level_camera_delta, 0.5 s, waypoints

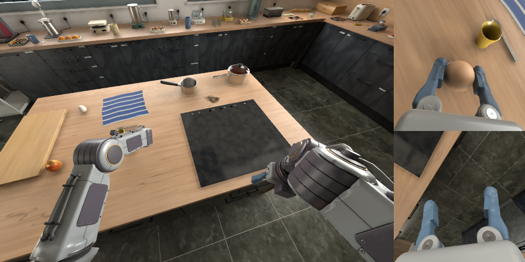R 215 404 102, 0 100 0, 93 0 -36, 72. L -386 615 376, -67 69 27, 37 0 93, 39. Base. Camera 683, 0 80 59, 100 0 0

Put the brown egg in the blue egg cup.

R500500500 L500508500500500500498 B500500500
